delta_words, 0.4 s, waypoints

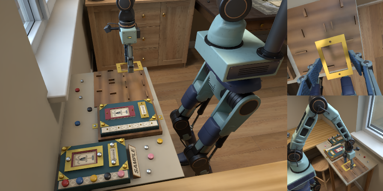R -67 542 862, 0 100 0, -21 0 98, 75. Base. Camera 632, 0 65 76, 100 0 0

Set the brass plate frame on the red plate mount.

R left 14 near 165 cw 1 close 5 B500500500
